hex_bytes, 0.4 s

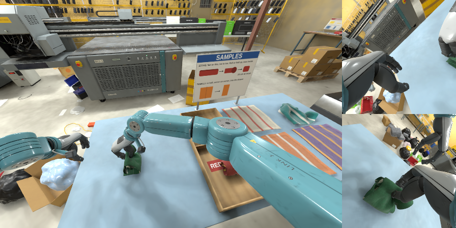R -202 496 260, 6 100 0, -99 6 -11, 7, tips 16 32 125, 22 54 126, 7 55 126. L -372 445 251, 0 100 0, 22 0 -98, 45, tips 15 -17 124, 21 -76 125, 4 -77 125. Base. Head 0 42. Camera 1384, 0 67 74, 100 0 0

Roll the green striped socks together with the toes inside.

82A8878DB8A280E808FE7800800800800800800800800800800800800800800800883800800800800800800800800800800800800800800
